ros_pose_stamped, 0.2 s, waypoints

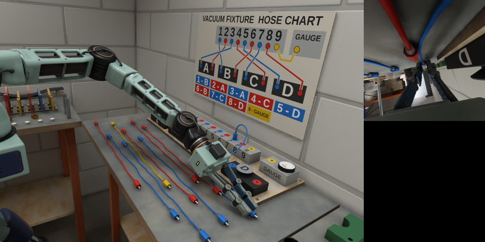R 484 -464 873, -4 -88 -47, 100 -4 0, 14. Base. Camera -4 -705 1287, 66 66 -36, 72 -69 6
pose: {position: {x: 0.4843, y: -0.4638, z: 0.8726}, orientation: {x: 0.618, y: 0.594, z: -0.372, w: 0.357}}
gripper: {position: 0.0144}
base: {forward: 0.0000, left: 0.0000, turn_left: 0.000}

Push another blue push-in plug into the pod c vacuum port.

pose: {position: {x: 0.4845, y: -0.4607, z: 0.8797}, orientation: {x: 0.621, y: 0.593, z: -0.370, w: 0.356}}
gripper: {position: 0.0000}
base: {forward: -0.0001, left: 0.0000, turn_left: 0.000}
